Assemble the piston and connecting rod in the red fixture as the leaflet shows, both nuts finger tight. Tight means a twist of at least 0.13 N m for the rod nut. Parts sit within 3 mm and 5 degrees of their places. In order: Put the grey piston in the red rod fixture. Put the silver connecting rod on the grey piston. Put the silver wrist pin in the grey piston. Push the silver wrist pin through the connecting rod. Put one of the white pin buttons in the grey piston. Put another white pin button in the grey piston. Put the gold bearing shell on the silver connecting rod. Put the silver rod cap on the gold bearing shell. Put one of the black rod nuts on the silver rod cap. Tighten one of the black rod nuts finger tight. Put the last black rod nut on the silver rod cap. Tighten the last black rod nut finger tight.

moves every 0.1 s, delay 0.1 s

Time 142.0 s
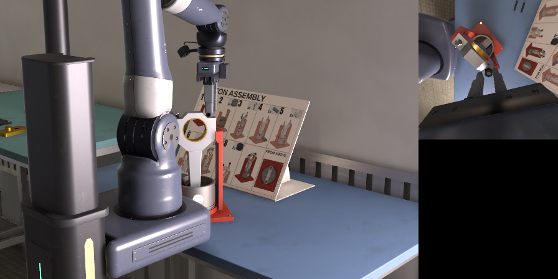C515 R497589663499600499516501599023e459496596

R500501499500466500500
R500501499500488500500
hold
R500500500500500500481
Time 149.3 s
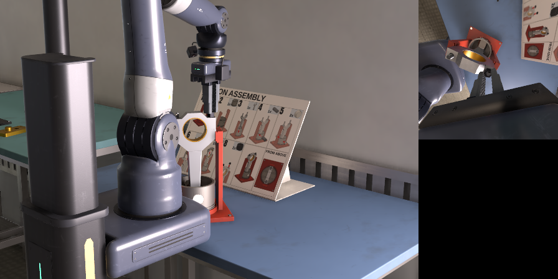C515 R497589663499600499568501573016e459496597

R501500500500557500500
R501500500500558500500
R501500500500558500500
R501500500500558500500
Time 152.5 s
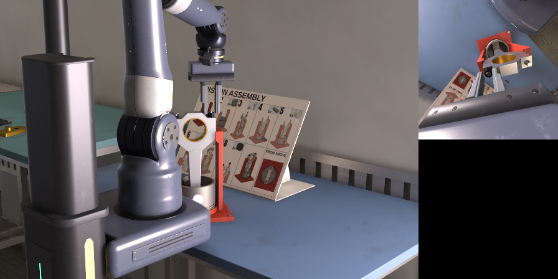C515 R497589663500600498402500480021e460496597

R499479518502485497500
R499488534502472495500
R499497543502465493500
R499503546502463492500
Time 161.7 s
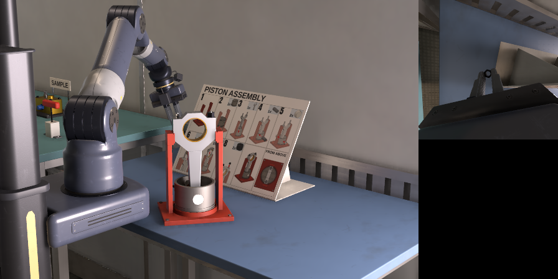C515 R470625783531595496592469477016e437534710

R495469442487486504500
R498470441489488506500
R500471440490488506500
R502473441492489507500
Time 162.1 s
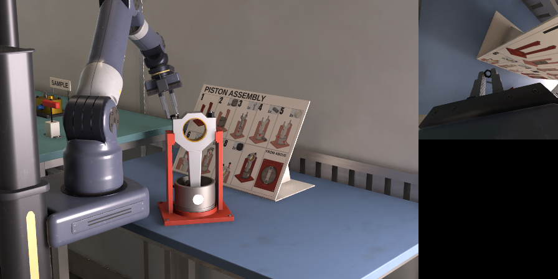C515 R468612758527595484596473503016e436517694

R504473440493490508500
R506474441495491508500
R507474441496490508500
R507476441498491509500
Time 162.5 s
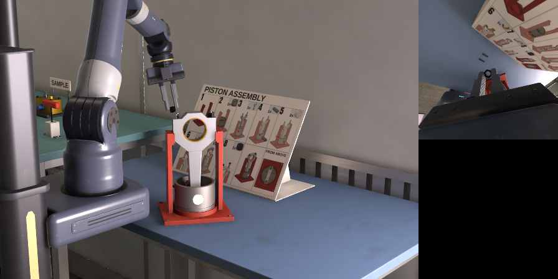C515 R469601733520596479597485520016e435505675

R507477441499491510500
R508478441501491511500
R509479441503491511500
R509481441506492511500
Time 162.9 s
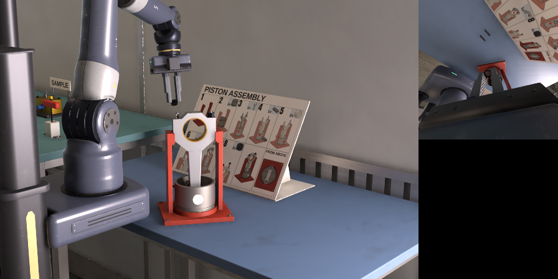C515 R471591708508598481594499533016e431498652

R509482443508492511500
R509484442512491512500
R508487443515491511500
R506492448518492510500
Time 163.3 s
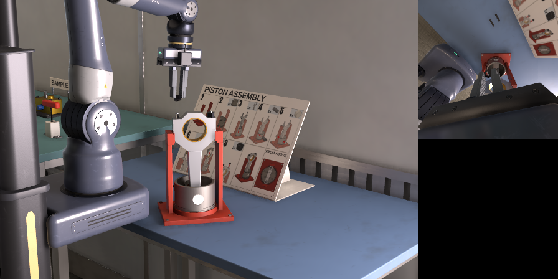C515 R474583684492600495589509546016e420496634

R504496454521493509500
R503499461521495508500
R502501470519496506500
R501501481513497503500
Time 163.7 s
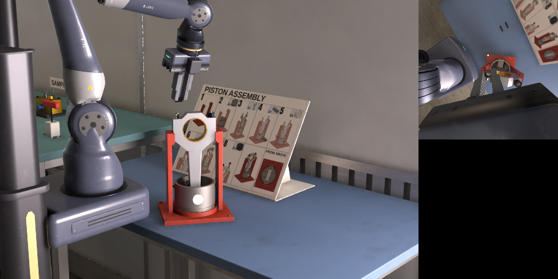C515 R475581664478595523582505557016e410497635

R501501491506499501500
R500500498
hold
hold
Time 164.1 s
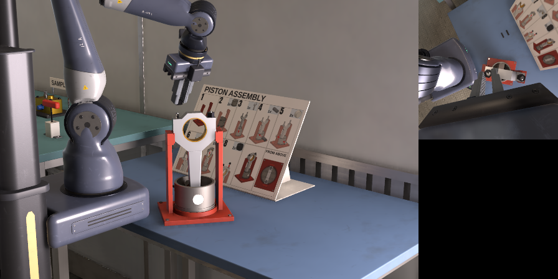C515 R475581659475591534581500559016e412497637

hold
hold
R501501500
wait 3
R498508501
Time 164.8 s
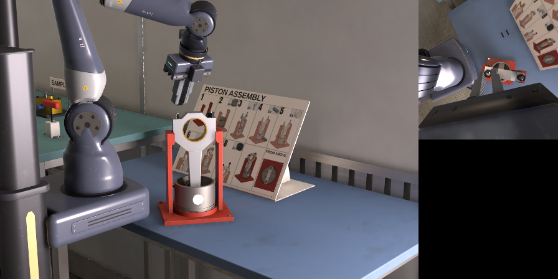C515 R475582659475591534581500559016e412497637

R496515501500500501500
R497513500
R499507500
R500505500
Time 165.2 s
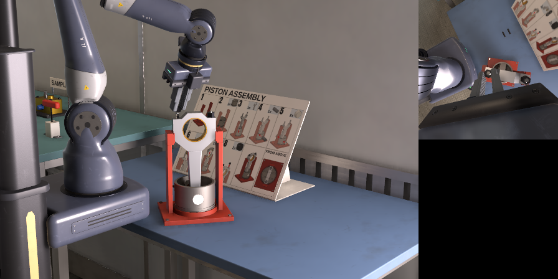C515 R474586659474590534581501559016e414497637

R500504500
R500504500
R500505500
hold
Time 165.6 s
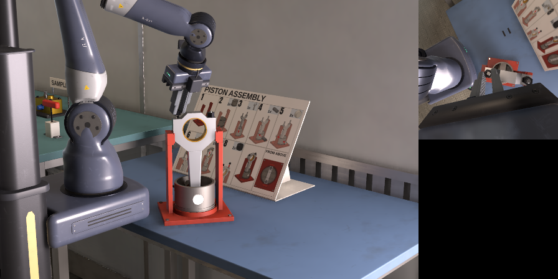C515 R474588659474590534581501559016e414497637

R500501500
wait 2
R500501500500500500510
R500501500500500500507
hold
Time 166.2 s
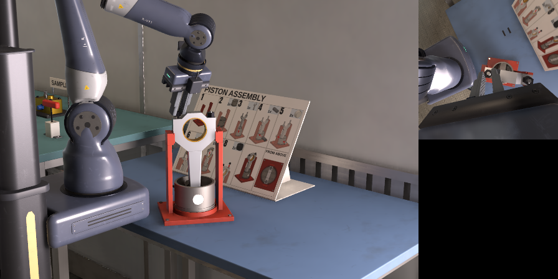C515 R474589659474590534581501559021e415497637

hold
R502501501497500498500
R502501501492500494500
R502501501486500489500
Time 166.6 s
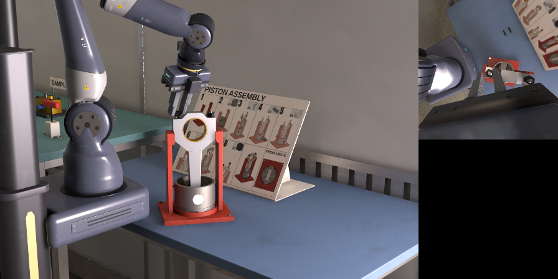C515 R474589659475591532581501559022e414497637

R501500501482500485500
R501499501482500485500
R501499501485500488500
R501500500491500493496
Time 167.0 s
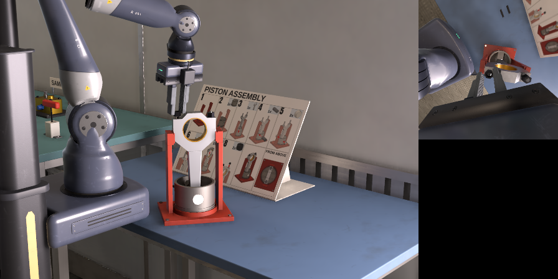C515 R474589659493599508581501559023e404499631

R500500500496500497500
R500500500499500499500
hold
R501500500500500500481
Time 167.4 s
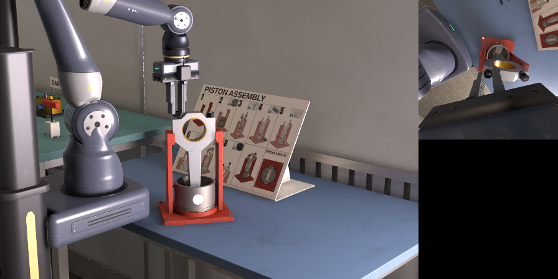C515 R474589659500600499581501559019e403499628

hold
hold
hold
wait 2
R500500500500523500500
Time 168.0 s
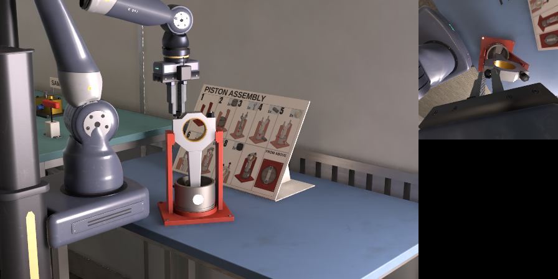C515 R474589659500600499581501559016e403499628

R500500500500547500500
R500500500500555501500
R500500500500555501500
R500500500500557501500
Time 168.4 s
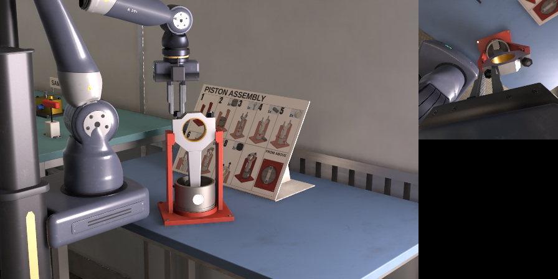C515 R474589659500600500600500508016e403499628

R500500499500556501500
R500500499500557501500
R500500500500557501500
R500500500500557501500
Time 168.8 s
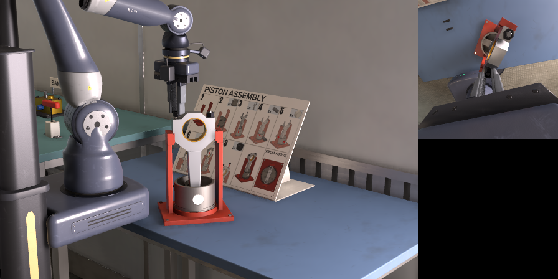C515 R474589659500600500572500430016e403499628

R499500500500557501500
R499500500500557501500
R499500500500556501500
R499500500500556501500
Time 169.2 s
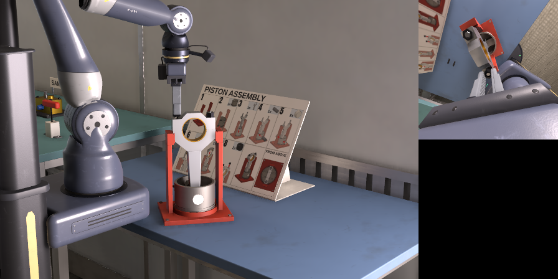C515 R474589659500600500494500400016e402499628

R500500501500557501500
R500500501500556501500
R500500501500557500500
R500500501500557500500
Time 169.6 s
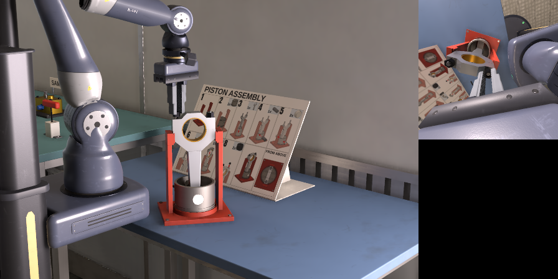C515 R474589659500600500421500438016e403499628

R500500501500556500500
R500500501500556500500
R500500501500557501500
R501500501500556501500
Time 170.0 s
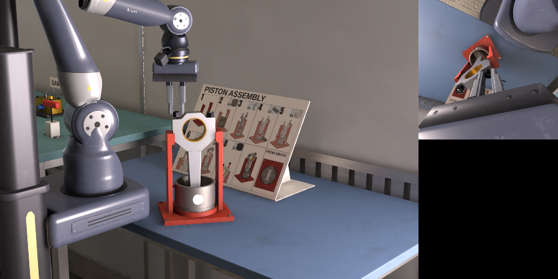C515 R474589659500600499402500519016e402499628

R501500501500553500510
R501500501500534500504
R500500501500508500507
R500499500500478500500
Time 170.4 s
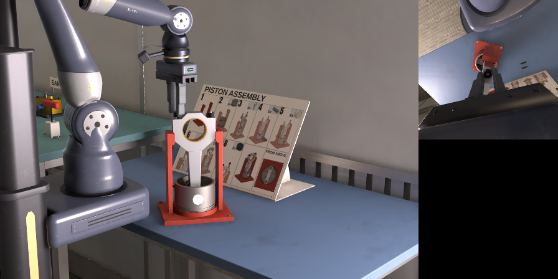C515 R474589659500600500437500578026e403499628

R500498500500454500500
R501499500500443500500
R501500500500442500500
R501500499501442500500
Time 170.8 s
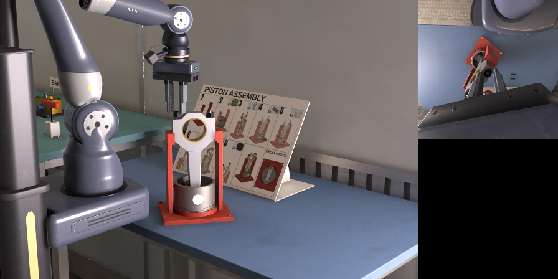C515 R474589659500600499406500533024e403499628

R500500499501442500500
R500500500500442500500
R500500500500442500500
R501500500501442500500
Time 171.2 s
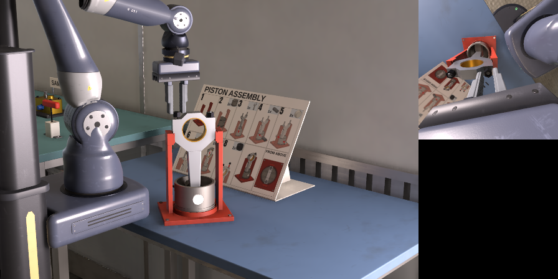C515 R474589659500600500414500449024e403499628

R501500500501442500500
R500500500500442499500
R500500500500442499500
R500499500500442500500
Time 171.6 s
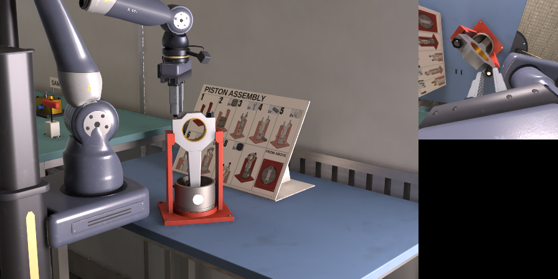C515 R474589659500600500484500401024e402499628

R501499500500442500500
R501500499500442500500
R500500499500442500500
R500500500500441500500
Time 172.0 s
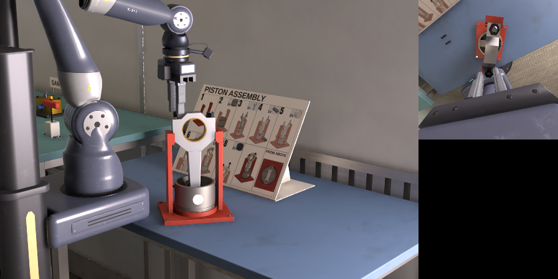C515 R474589659500600500565500424024e403499628

R500500500500442499500
R501500500500442499500
R501500500500442500500
R501500500500442500500
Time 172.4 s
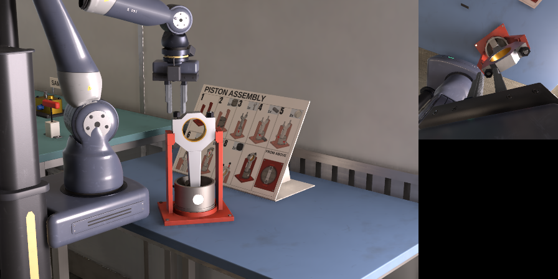C515 R474589659500600500600500501024e402499628

R500500500500442500500
R500500500500442500500
R500501500500445500495
R500501499500466500500
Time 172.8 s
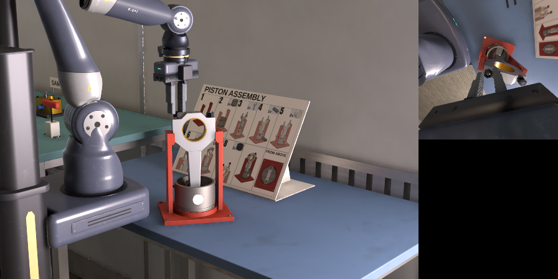C515 R474589659499600499564501577024e403499628

R500501499500488500500
R501501500
R501500500501500500481
hold
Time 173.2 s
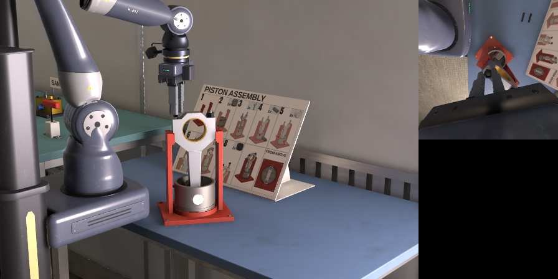C515 R474589659499600499538501593019e403499628

R500500500
hold
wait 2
R500500500500522500500
R500500500500545500500
